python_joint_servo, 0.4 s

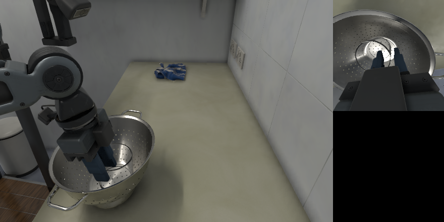R joints 84 83 -90 127 -99 84 -137, 714 -161 105, 18 8 -98, 0 -100 -8, 28. Torso joints 230. Camera 910 -458 448, -18 84 -52, 98 20 -1
arm.servo_j([1.463, 1.453, -1.564, 2.220, -1.724, 1.461, -2.383])
arm.gripper.move(0.028)
torso.move(0.230)

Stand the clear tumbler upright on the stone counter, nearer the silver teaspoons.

arm.servo_j([1.459, 1.421, -1.630, 2.215, -1.794, 1.436, -2.377])
arm.gripper.move(0.000)
